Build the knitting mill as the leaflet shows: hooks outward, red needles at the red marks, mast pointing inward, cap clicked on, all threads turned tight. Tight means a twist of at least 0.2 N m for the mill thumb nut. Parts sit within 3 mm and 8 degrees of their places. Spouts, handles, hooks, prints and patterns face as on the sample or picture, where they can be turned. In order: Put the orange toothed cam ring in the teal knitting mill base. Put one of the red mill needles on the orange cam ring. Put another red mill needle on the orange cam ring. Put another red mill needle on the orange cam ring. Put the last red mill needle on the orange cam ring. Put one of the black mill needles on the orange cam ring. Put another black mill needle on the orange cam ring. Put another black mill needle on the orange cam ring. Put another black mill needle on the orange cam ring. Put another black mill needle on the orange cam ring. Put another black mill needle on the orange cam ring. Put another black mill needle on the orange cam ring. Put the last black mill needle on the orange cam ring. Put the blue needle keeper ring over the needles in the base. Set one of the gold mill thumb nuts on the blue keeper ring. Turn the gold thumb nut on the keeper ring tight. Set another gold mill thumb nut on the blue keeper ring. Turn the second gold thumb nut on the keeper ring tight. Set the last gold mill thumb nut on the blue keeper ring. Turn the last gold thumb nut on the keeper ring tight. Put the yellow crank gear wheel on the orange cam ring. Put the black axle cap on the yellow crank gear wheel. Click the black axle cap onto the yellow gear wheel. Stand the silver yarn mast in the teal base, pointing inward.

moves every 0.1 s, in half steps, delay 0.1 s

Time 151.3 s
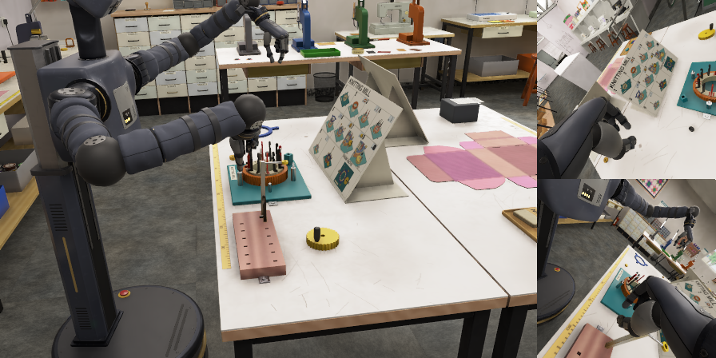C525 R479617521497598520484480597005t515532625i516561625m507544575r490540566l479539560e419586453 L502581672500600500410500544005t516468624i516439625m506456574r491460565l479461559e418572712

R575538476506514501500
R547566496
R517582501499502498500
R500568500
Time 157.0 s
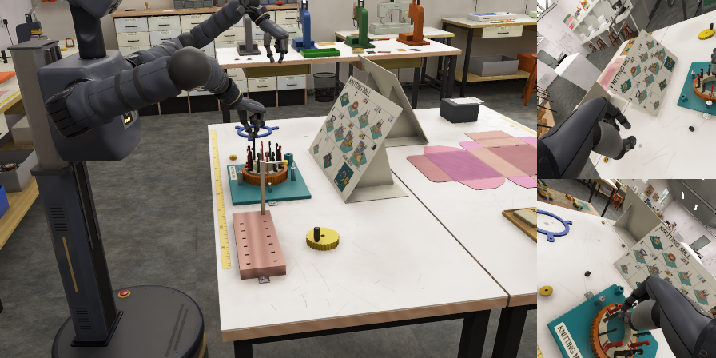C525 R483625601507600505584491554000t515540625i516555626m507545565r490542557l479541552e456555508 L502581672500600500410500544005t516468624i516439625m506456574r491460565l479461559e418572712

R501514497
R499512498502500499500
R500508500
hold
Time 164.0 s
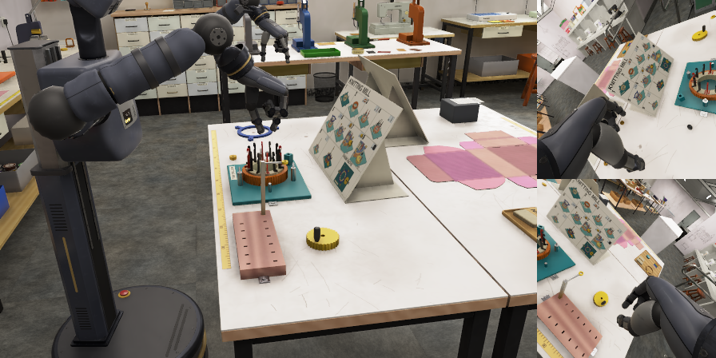C525 R497581485500600500592500540004t515533625i516561625m506543574r490540566l479539559e406561450 L501581673500600500414500551054t515500624i515407625m506456574r491460565l479461559e418573712

L460566530500562500500t501488484i501512483
L459574533500566500500t501490486i502510488
L460578530500568500500t501489491i502510495
L459580529500568500500t500491497i500506499
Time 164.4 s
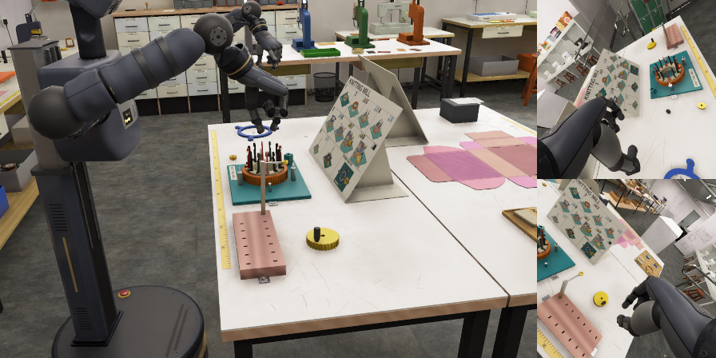C525 R497581485500600500592500540004t515533625i516561625m506543574r490540566l479539559e406561450 L493594679500600500444500583030t517485609i516423608m506456574r491460565l479461559e412578715

L459578529500568500500t500497499i500502499m500500499
L458578531501568502500i500503500m501500500
L458578531501568502500t500499500
L460578530500568500500
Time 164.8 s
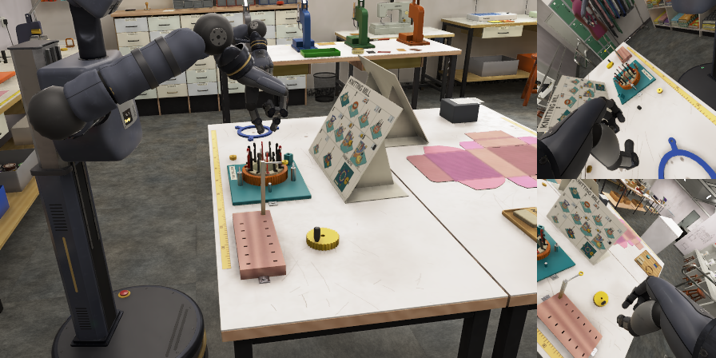C525 R497581485500600500592500540004t515533625i516561625m506543574r490540566l479539559e406561450 L484611686500600500492500600020t517478606i517429607m506456574r491460565l479461559e410583715

L460578530500568500500t500501500e508510497
L460578530500566500500t500498499i500503499m500500499r499499499l500500499
L459580529500566500500t501498500i500500501m499500500r499500501l500500501
L459582529500566500500t500498500i500501500r500500501l501500500
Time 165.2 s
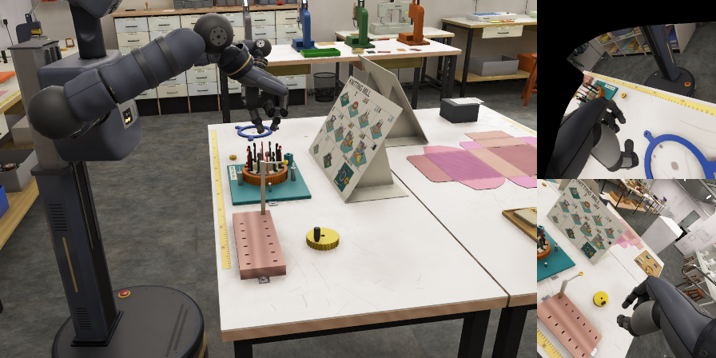C525 R497581485500600500592500540004t515533625i516561625m506543574r490540566l479539559e406561450 L475628692500600500541500591018t517477606i517432607m507456574r490460565l479461559e411586715

L465584527500560500500i500499500r500500501l500500501
L471582521500550500500t500499500i500499500
L483566514502532499500
L493544504
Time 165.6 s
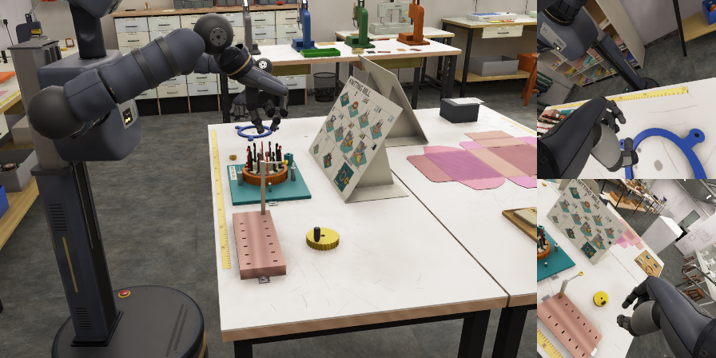C525 R497581485500600500592500540004t515533625i516561625m506543574r490540566l479539559e406561450 L467647698500600499576501565016t517475606i517432608m506456574r490460566l478461560e412590714

L498522501
L500506500501500502500
hold
L500498500500500500500
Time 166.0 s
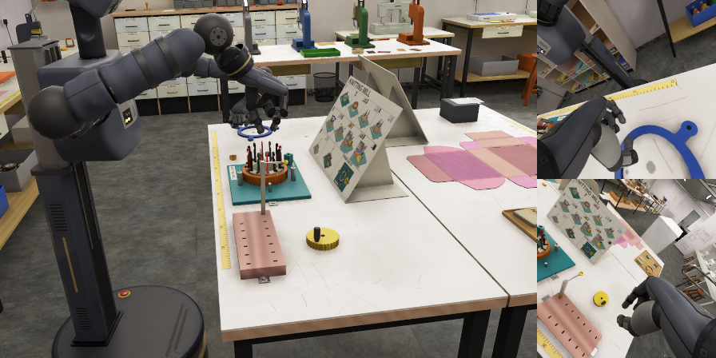C525 R497581485500600500592500540004t515533625i516561625m506543574r490540566l479539559e406561450 L466653699500600500580500560015t517474606i517432608m506456574r490460566l478461560e413592714

hold
hold
L497512499
L494526499
L496538498
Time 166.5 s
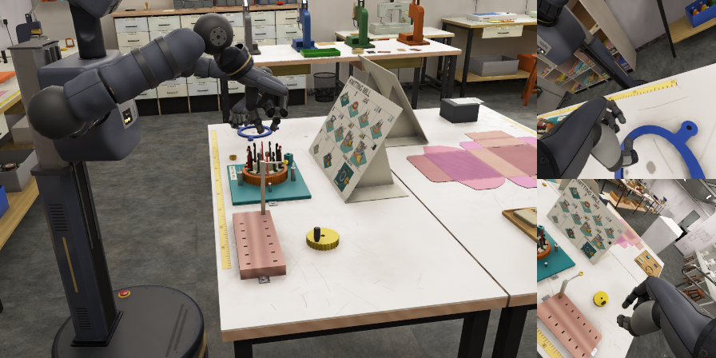C525 R497581485500600500592500540004t515533625i516561625m506543574r490540566l479539559e406561450 L466653699500600500580500560015t517474606i517432608m506456574r490460566l478461560e413592714

L499540498
L500532500
L500520500
L498510501
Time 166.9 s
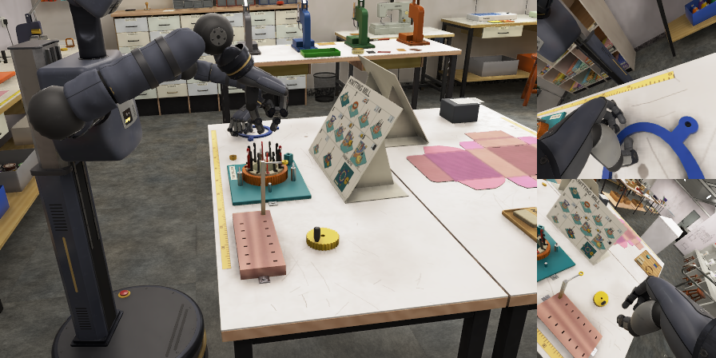C525 R497581485500600500592500540004t515533625i516561625m506543574r490540566l479539559e406561450 L466661698500600500580500560015t517474606i517432608m506456574r490460566l478461560e413594713

hold
Lt500495500i500504501
hold
hold
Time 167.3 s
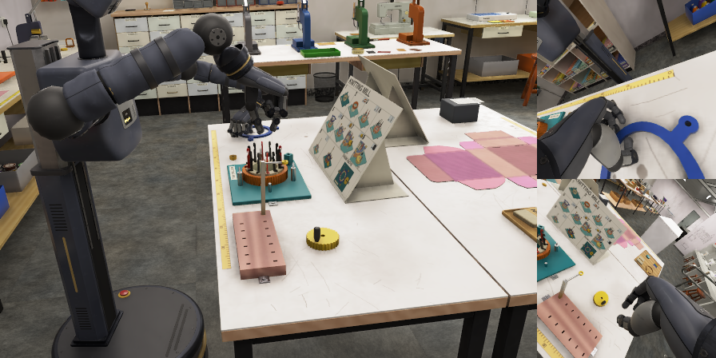C525 R497581484500600500592500540004t515533625i516561625m506543574r490540566l479539559e406561450 L465662698500600500580500560014t517474606i517433607m506456574r490460566l478461560e413594713

L501506502i500504501
hold
Lt500498501i500504501
Lt500497501i500504501
Li500504501
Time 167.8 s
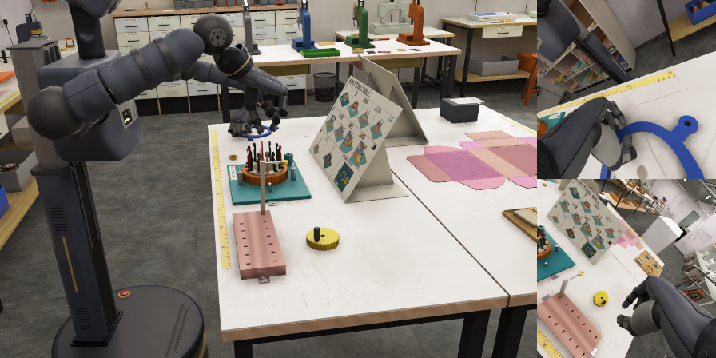C525 R497581484500600500592500540004t515533625i516561625m506543574r490540566l479539559e406561450 L465662698500600500580500560007t517469606i518437607m506456574r490460566l478461560e413594713

Lt501497500i501504501
Lt501497500i501504501
Li500505501
Lt500502500i500502500
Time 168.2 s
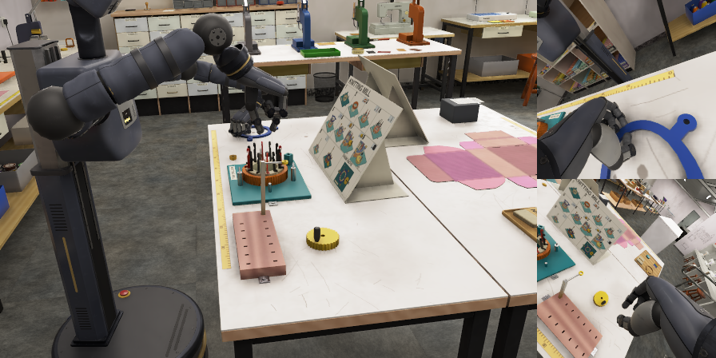C525 R497581484500600500592500540004t515533625i516561625m506543574r490540566l479539559e406561450 L465662698500600500580500560002t518466607i519441608m506456574r490460566l478461560e413594713

Lt500499499i500502499r500500499l501500499
Lt501496497i501504497m500500497r500500497l501500497
Lt501493496i501506497
Lt501494497m501500497r500500497l501500497
Lm501500497r500500497l501499497
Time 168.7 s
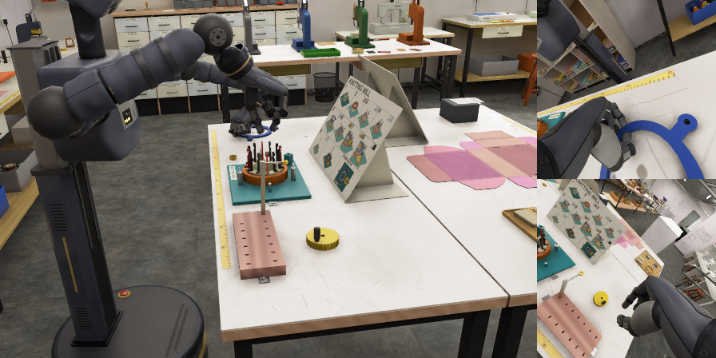C525 R497581484500600500592500540004t515533625i516561625m506543574r490540566l479539559e406561450 L465662698500600500580500560001t518466605i519442606m506456572r490460564l479461558e413594713

Li501506498m500500497r500500497
Lm500500497r500500497l500500498
Lm500500497r500499497l500500498
hold
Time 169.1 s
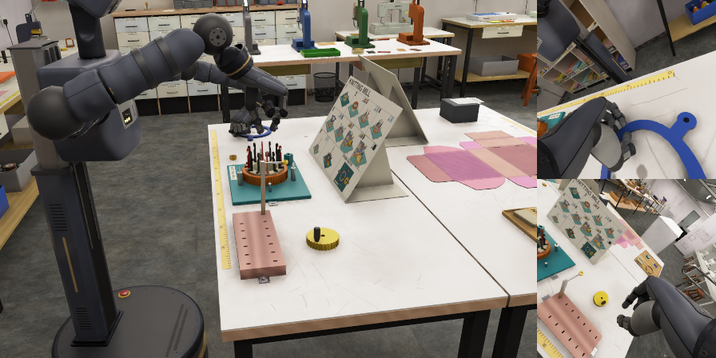C525 R497581484500600500592500540004t515533625i516561625m506543574r490540566l479539559e406561450 L465662698500600500580500560001t518465605i519442606m506456568r490460560l479460554e413594713

L501502502t500493497m500500497r500499498l500499498
L501496502
L501488502e499486503
L500482500i501507497m500499498r500499499l500499499e499488503
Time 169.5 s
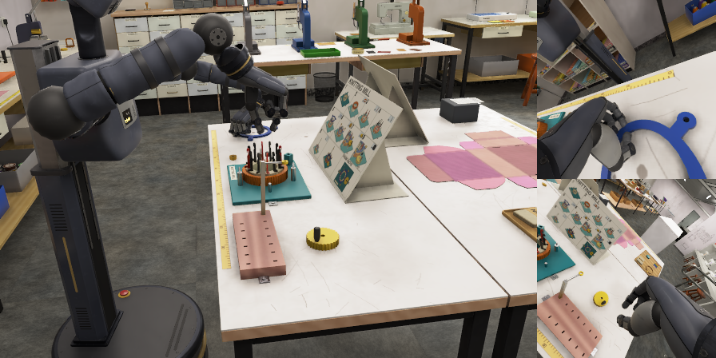C525 R497581485500600500592500540004t515533625i516561625m506543574r490540566l479539559e406561450 L465662698500600500580500560001t518465606i519442607m507456565r490459557l479460552e413594713

L501478497e497494502
L501472494500498500500e497492502
L511464476500492500500r499499499
L526460448500482500500
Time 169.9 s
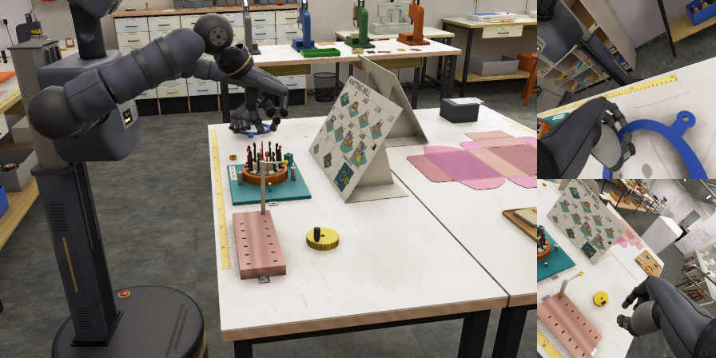C525 R497581485500600500592500540004t515533625i516561625m506543574r490540566l479539559e406561450 L466657698500600500580500561001t518465606i518442607m507455563r490458557l478459551e413592714

L541462419500474500500
L549466402500468500500
L554470394500464500500
L553472393499464498500
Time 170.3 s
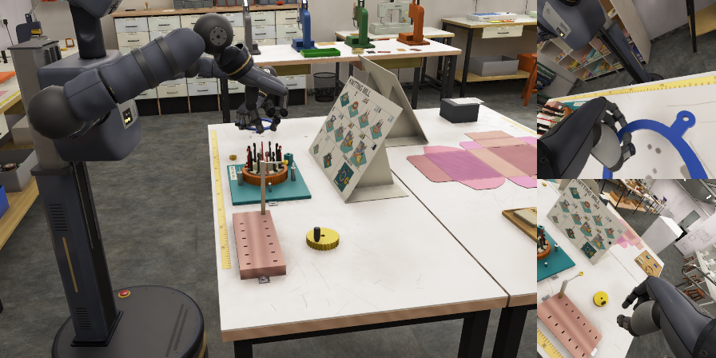C525 R497581485500600500592500540004t515533625i516561625m506543574r490540566l479539559e406561450 L474649682500600500567500574001t518465606i518442607m507455563r490458556l478459551e418592712

L551472391499464498500e538500478
L549472391500462500500e542496476
L545472388500462500500e540496474
L541472386499464498500e539498472
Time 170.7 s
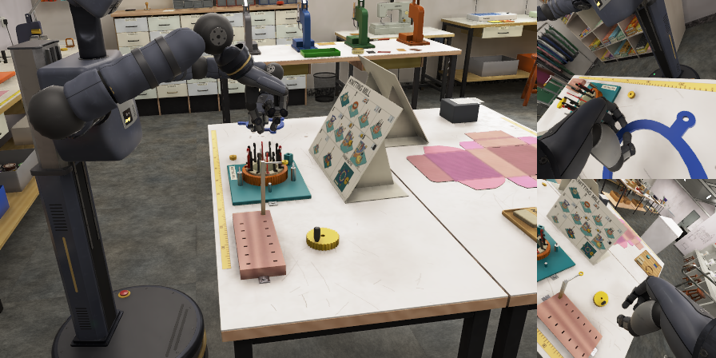C525 R497581485500600500592500540004t515533625i516561625m506543574r490540566l479539559e406561450 L485643659499600500545500589001t518465606i518442607m507455563r490458556l478459551e427592706

L535472385499464498500e538500471
L530474384499462498500e537494472
L526472384501462497500
L520472383500464500500
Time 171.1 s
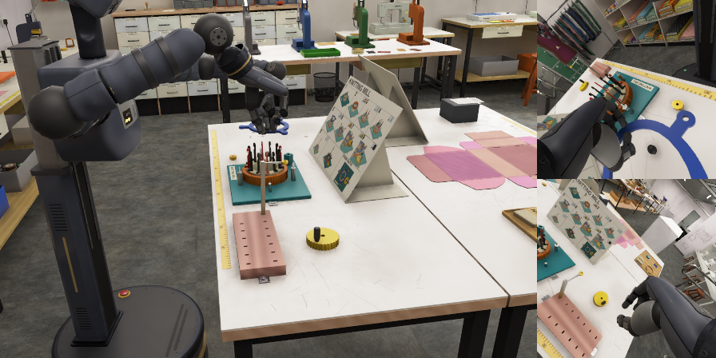C525 R497581485500600500592500540004t515533625i516561625m506543574r490540566l479539559e406561450 L493637633499600500518500598001t518465606i518442607m507455563r490458556l478459551e436592700

L516472380499464498500
L511472379499462498500
L509474380499462498500e545478448
L509474380500464500500e548468438
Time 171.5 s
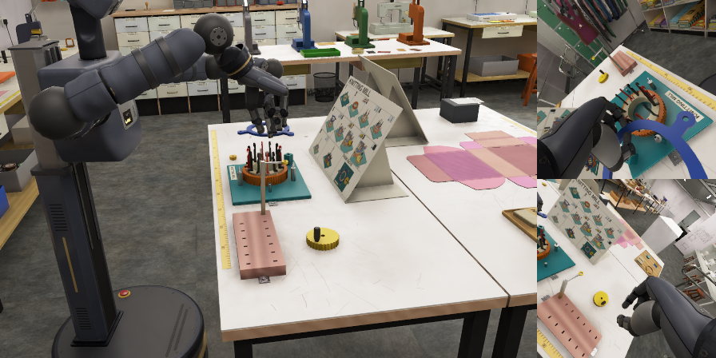C525 R497581485500600500592500540004t515533625i516561625m506543574r490540566l479539559e406561450 L496631607499600500491500600001t518465606i518442607m507455563r490458556l478459551e445590691

Re497498499 L508480386500466500500
L506492394501468497500
L506506420501474497500
L503522460
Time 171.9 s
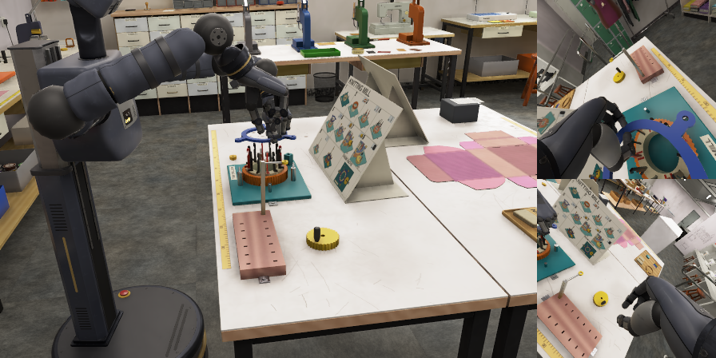C525 R497581484500600500592500540004t515533625i516561625m506543574r490540566l479539559e406561450 L498627583500600500466500594001t518465606i518442607m507455563r490458556l478459551e455583676

L502524489500496500500
L500514500
hold
L498498501499500498500
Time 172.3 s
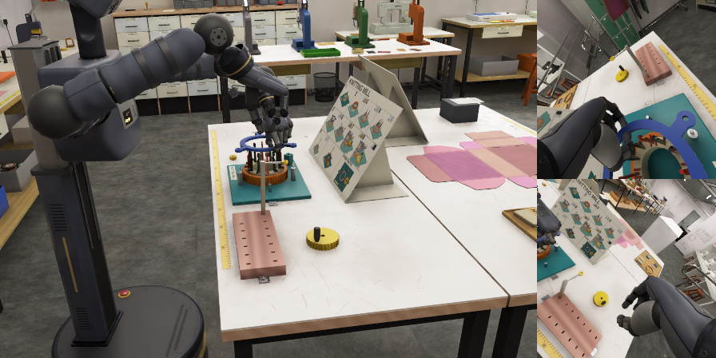C525 R497581485500600500592500540004t515533625i516561625m506543574r490540566l479539559e406561450 L499631577500600500460500592001t518465606i518442607m507455563r490458556l478459551e458584672

hold
hold
hold
L500504500503502501500
L500506500504506502500
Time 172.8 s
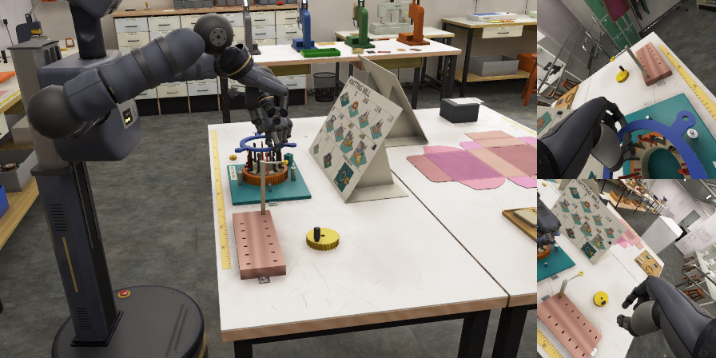C525 R497581485500600500592500540004t515533625i516561625m506543574r490540566l479539559e406561450 L499631577500600500460500592001t518465606i518442607m507455563r490458556l478459551e457585672

L500508500504506502500
L500508500504506500500
hold
hold
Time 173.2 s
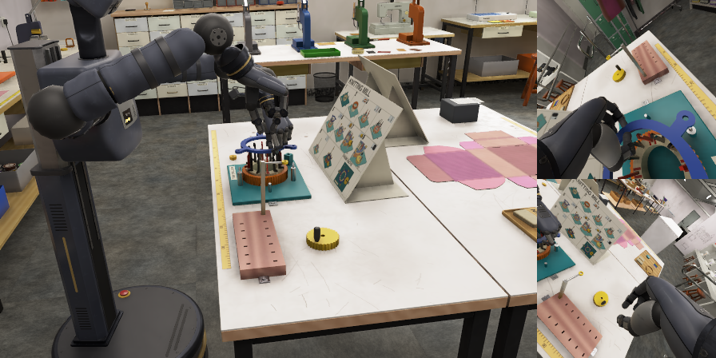C525 R497581485500600500592500540004t515533625i516561625m506543574r490540566l479539559e406561450 L499632577500600503464497593001t518465606i518442607m507455563r490458556l478459551e458585671

hold
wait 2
L498506501
L497514499500502500500
L497520499
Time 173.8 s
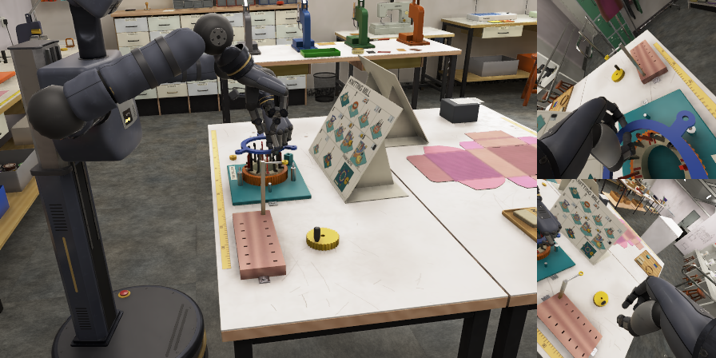C525 R497581485500600500592500540004t515533625i516561625m506543574r490540566l479539559e406561450 L499633577500600503465497594001t518465606i518442607m507455563r490458556l478459551e458585671

L498518501
L500512500
L500504500
hold
